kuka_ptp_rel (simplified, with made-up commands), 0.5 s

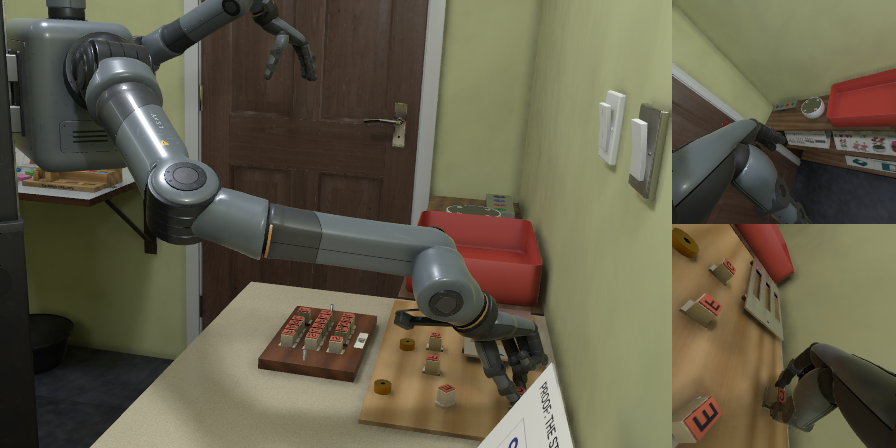R joints -5 59 11 67 82 -36 -61, 474 -731 37, 22 -37 -90, 96 26 13, 7, tips 17 29 124, 25 62 126, 6 44 75, -13 40 66. L joints 66 60 -37 116 62 -98 60, 588 148 414, 0 0 -100, -100 0 0, 96, tips 17 13 122, 29 -106 123, 6 -107 125, -18 -107 121. Torso joints 670. Camera -250 -1318 506, 54 80 -26, 83 -55 5

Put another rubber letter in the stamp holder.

R: PTP_REL {A1 -0.05, A2 0.01, A3 0.01, A4 0.07, A5 -0.03, A6 0.01, A7 0.05}
R: GRIP(0.0)
R: SET_thumb({thumb_x 1.8, thumb_y 16.3, thumb_z -5.2})
R: SET_index({index_x -1.4, index_y -13.1, index_z -6.3})
R: SET_middle({middle_x 0.0, middle_y 0.6, middle_z -5.5})
R: SET_ring({ring_x 0.1, ring_y 0.1, ring_z -5.3})
